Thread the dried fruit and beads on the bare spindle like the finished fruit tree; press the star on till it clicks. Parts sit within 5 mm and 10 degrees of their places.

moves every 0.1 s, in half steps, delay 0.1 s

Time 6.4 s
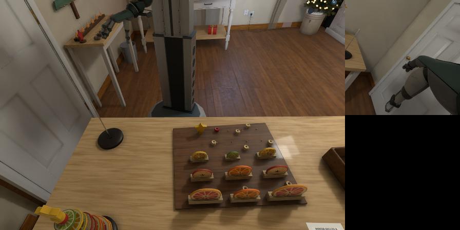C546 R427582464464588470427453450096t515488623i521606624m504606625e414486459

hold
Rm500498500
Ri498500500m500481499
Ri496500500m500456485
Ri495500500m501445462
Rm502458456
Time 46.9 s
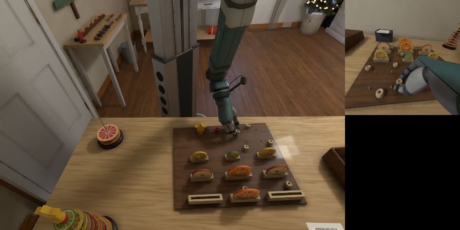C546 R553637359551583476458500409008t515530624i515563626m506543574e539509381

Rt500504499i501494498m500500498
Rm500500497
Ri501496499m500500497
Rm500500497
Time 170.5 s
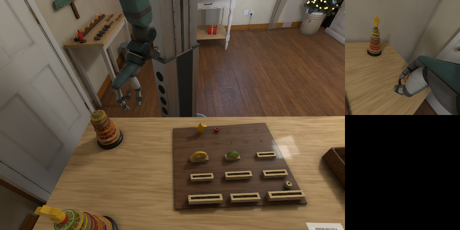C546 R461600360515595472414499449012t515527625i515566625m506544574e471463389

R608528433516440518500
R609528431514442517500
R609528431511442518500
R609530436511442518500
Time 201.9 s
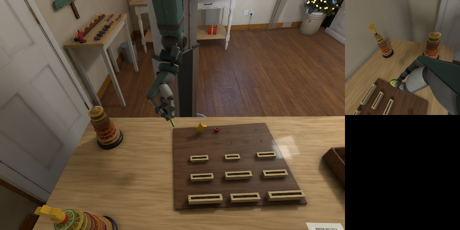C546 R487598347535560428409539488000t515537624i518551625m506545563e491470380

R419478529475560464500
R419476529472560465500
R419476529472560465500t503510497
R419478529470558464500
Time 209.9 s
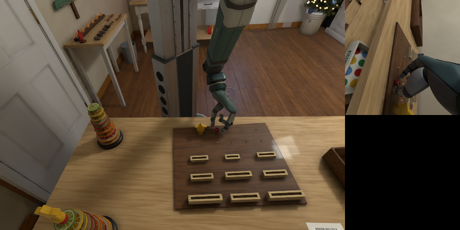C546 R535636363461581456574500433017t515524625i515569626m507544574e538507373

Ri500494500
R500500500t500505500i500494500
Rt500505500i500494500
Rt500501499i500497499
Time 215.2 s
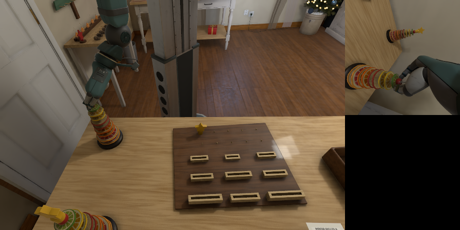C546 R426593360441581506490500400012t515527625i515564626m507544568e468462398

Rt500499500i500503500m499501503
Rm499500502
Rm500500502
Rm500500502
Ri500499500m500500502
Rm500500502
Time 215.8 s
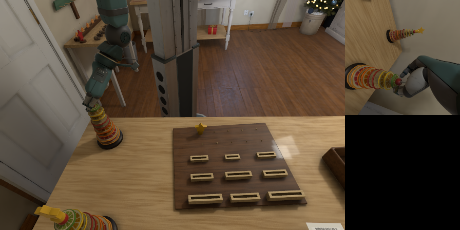C546 R426593359441581506490500400018t515524625i515570626m506544572e468462398

R503498499
R513484500500498500500m500500501
R525468498501496498500
R531466499500498496500
R534472498498502490500m500500501
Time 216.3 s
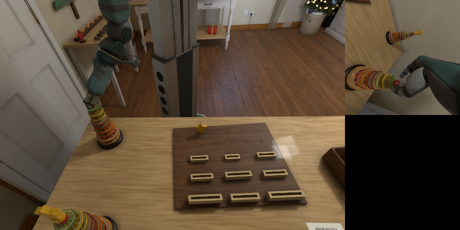C546 R428590359442581505492500400018t515524625i515570626m506544574e470458398

R541482497495512478500
R549496498492524465500t500497500i500502500
R562508500490536454500
R569516499491544447500i500502499
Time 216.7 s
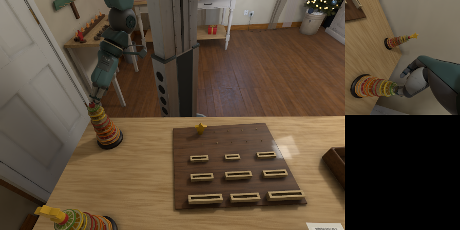C546 R438586359456589506482498402018t515524625i515570626m506544574e475452398

R572522500493550444500
R575528499496552446500
R575530499499554449500
R577532500502556453500
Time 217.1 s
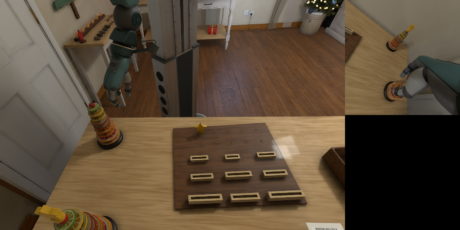C546 R455591359497599510449507414022t515521625i515572625m506544574e479451396

R579534501506560454500
R581538500508562458500
R585542502512562459500
R590544502517562464500
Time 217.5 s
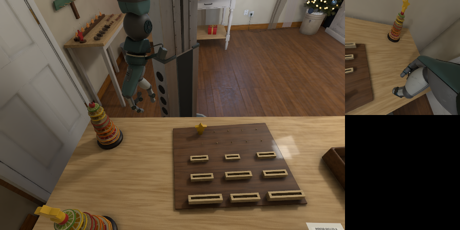C546 R473599360535593506424532444022t515521625i515572625m506544574e483455390

R596550502521562470500
R598554503522558475500
R591556502521544483500
R579556501518530490500
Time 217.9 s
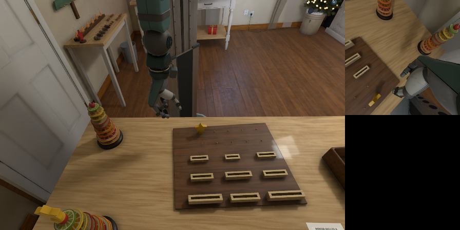C546 R495609360557582497418556487022t515521625i515572625m506544574e493463381

R557548500511516496500
R538538500505504498500
R520522500
hold
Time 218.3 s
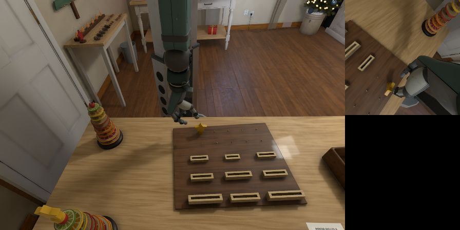C546 R508620360560580497420560504022t515521625i515572625m506544574e503473375

hold
hold
hold
R509512500500496500500
R518524499500494500500
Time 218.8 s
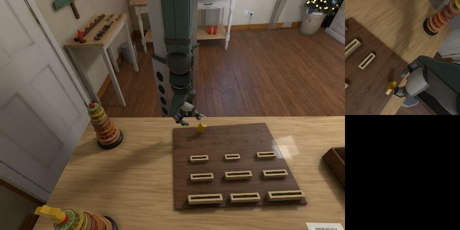C546 R509621360560580497420560504022t515521625i515572625m506544574e503474375

R522530499500494500500
R523530502500494500500
R520526500500494500500
R517522501500494500500t500507499i500496500
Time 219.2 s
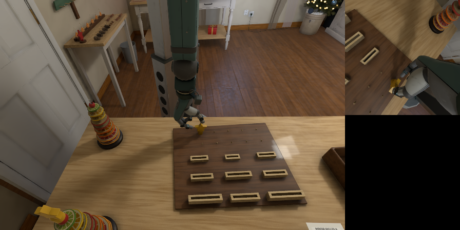C546 R513627360560580500420560500022t515521625i515572625m506544574e507480373

hold
R503504499t500506500
Rt500504500i500496500
Rt501498500
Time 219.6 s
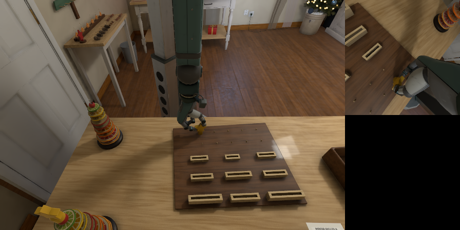C546 R516630361560580501420560498015t515527624i515569625m506544574e508483372

Ri500496500
Rt500498500i500496500
Ri500496500
Ri500496500
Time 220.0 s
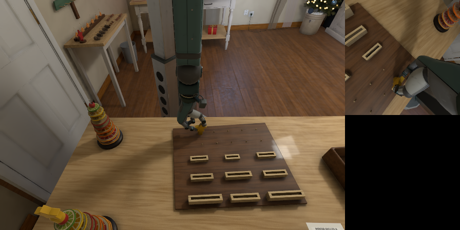C546 R516630360560580501420560498014t515525624i515565625m506544574e508483372

Rt500502500i499500500
Rt501508498i501495498m500500499
Rm500500497
Rt500508498i501493498
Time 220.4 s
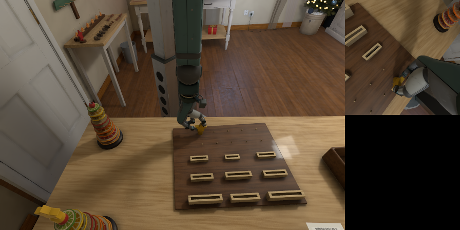C546 R515630360560580501420560498013t515526624i515563625m506544574e508483372

Rt500507499i501492498m500500497
R500498500t500508499i501491498m500500497
R500488500t501509498i502490497m500500497
R500476500t501511498i502489497m500500497
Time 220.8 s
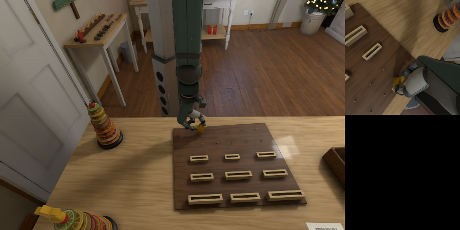C546 R515630360560580501420560498011t515527624i516562625m507544571e508483372

R493464501t501512497i502488496m500500497
R479454502500502500500
R452442500500506500500t501514496i502486495m500500497
R428432500500508500500
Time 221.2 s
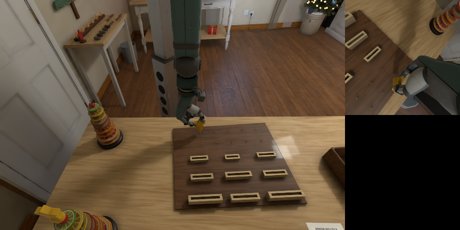C546 R513622361560580501420560499010t515528624i516562625m507544567e507475374

R411430501500508500500t501515496i502485495m500500497
R404432502500508500500
R401434501502508501500
R399438500503506499500
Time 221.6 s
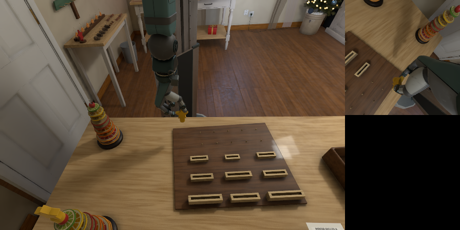C546 R495607360560580497420560503010t515528624i516562625m507544564e494462382

R399440500500504500500
R397440499500504500500
R396442501
R397446499500502500500
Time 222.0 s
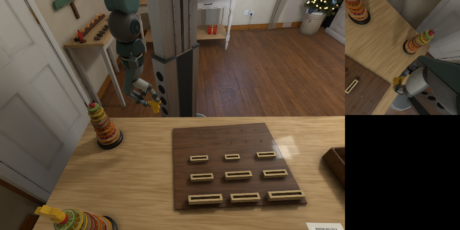C546 R473594360560580495420560507010t515528624i516562625m507544564e482452392

R395446498
R394448500
R393450499500498500500
R393454499500496500500
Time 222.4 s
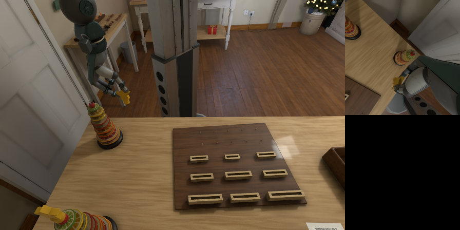C546 R450582360560580494421560508010t515528624i516562625m507544564e474449401

R400464498500496500500
R412474499500496500500
R436492499
R461506499499498502500
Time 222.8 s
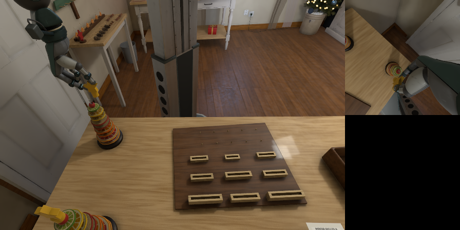C546 R428574360560580496421560506010t515528624i516562625m507544564e467452406

R483510499
hold
R502500501500500500500
hold
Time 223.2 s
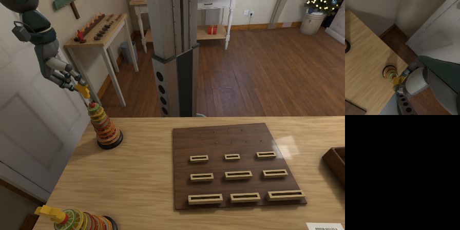C546 R423575360560580496420560505010t515528624i516562625m507544564e464455406

R500502500t503515496m500501499
R499510502
R499516502
R499520502
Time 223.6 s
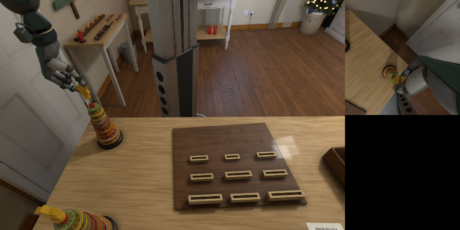C546 R423576360560580496420560505010t516528624i516562625m507545563e464456406

R500520500
R500518500
R500518500
R500516500
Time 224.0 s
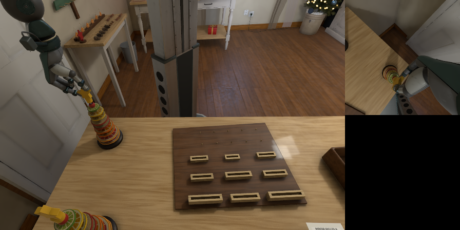C546 R423580360560580496420560505010t516528624i516561625m507545563e463459405

R500514500
R502514501
R502516501
R502510501t501518495i502489496
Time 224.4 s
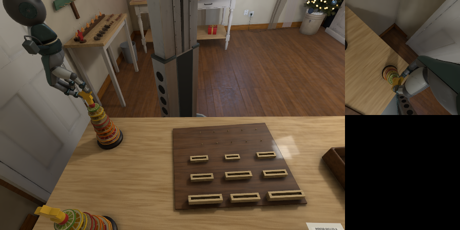C546 R422582360560580496420560505012t516525625i516559624m507545563e462461405

R504502502
R504496500
R502494501
R500494500
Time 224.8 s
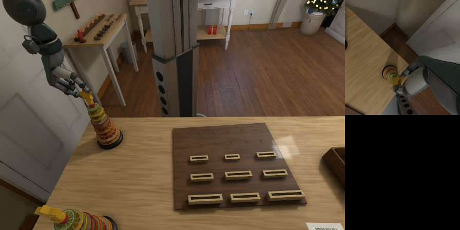C546 R423582360560580496420560505011t516527624i516561625m507545563e463460405

hold
hold
Ri501485495
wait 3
R499500502
R499502502t501511497i502489497
Rt500504499i500496499
Rt500499500i500502500
Rt500498500i500504500
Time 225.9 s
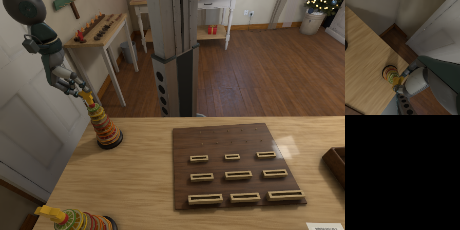C546 R423581360560580496420560505012t516526624i515561625m507545563e463460405

Rt500496500i500506500
Rt500493499i500510500m500499505
Rm500499506
Rt500497500m500500506
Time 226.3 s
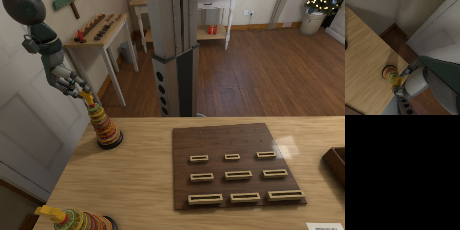C546 R422582360560580496420560505021t516521624i515570625m507544565e463460405

R500498500t500500501m500500506
R491484500500502500500m500500505
R478470501500504500500m499499504
R471462502500504500500
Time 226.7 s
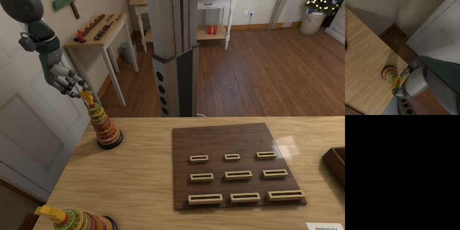C546 R421579360560580496420560506024t516519625i515573625m507544572e463459405

R470458504500504500500t500495500i500506501
R470452504497504503500m500500501
R468442503494504508500
R470432504488504516500i500502500
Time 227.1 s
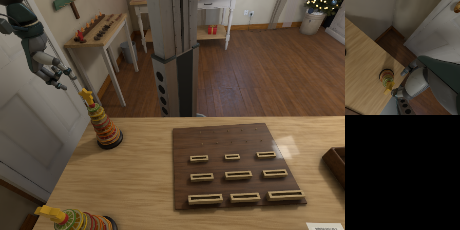C546 R414570361558581493419559507030t516516625i515578626m506543574e462456408

R475428506482504525500
R484442506483502523500
R492462503488502516500
R496482500494500508500
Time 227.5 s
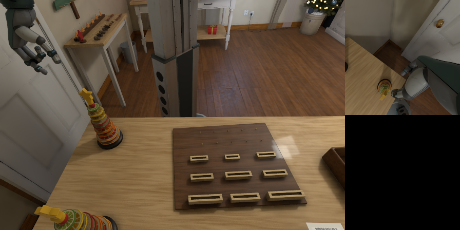C546 R409556361545587482411546503032t516515625i515579626m506543574e467444414

R498494499498500504500
hold
hold
hold
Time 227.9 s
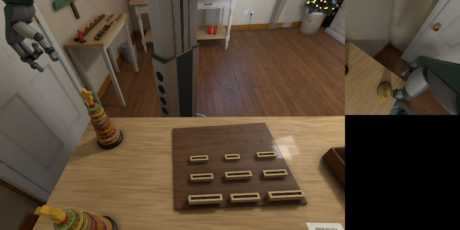C546 R408555361542588480410544502032t516515625i515579626m506543574e468441415

hold
hold
hold
hold
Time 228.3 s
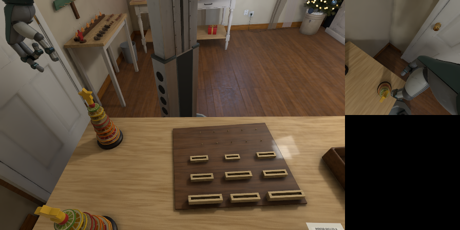C546 R408555361543588480410544502032t516515625i515579626m506543574e468441415

hold
hold
hold
hold
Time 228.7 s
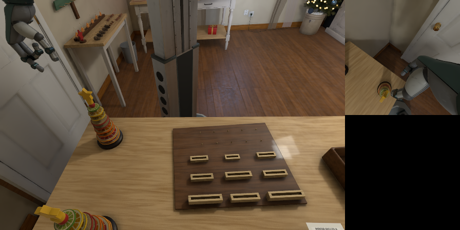C546 R409555361543588480410544502032t516515625i515579626m506543574e468441415

done
